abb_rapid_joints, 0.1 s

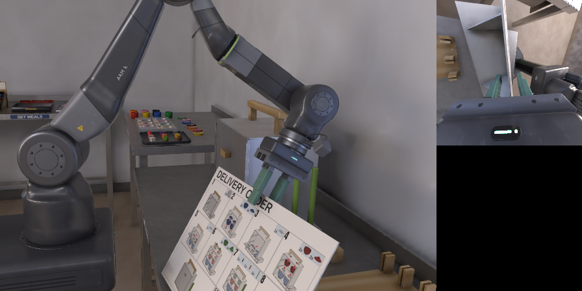R joints 10 42 82 -10 84 -107, 459 -174 1012, -49 -8 -87, -85 -15 50, 34. Torso joints 508. Base. Camera 169 -844 1306, 27 93 -24, 96 -27 3
MoveAbsJ [10.0,42.1,82.3,-9.8,84.3,-106.7], vmax, fine, tool0;
g_MoveTo 33.5;
Set_torso [507.9];
Set_base [0.0,0.0,0.0];

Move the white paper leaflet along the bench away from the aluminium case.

MoveAbsJ [10.1,42.1,82.5,-9.9,83.9,-106.7], vmax, fine, tool0;
Set_base [0.0,0.1,0.0];
